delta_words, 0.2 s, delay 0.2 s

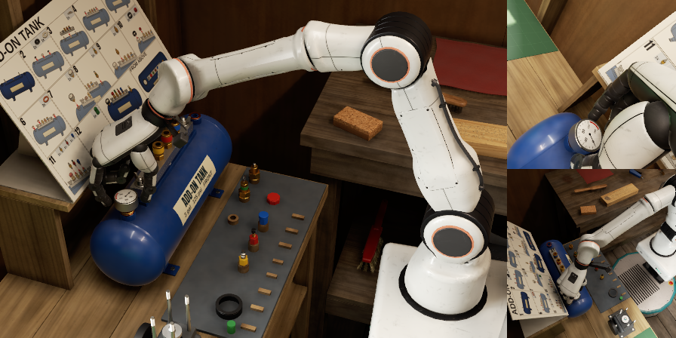R -255 1029 1186, 0 100 2, -99 1 -14, 35, tips 21 27 177, 21 105 178, 9 62 105, -14 58 94, -30 56 84. Base. Camera 1263, 0 63 78, 100 -1 0

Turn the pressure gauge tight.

R left 1 down 1 tipnear 1 ccw 18 close 8t500506500i500495500m500500499r500500500l500500499 B500500500
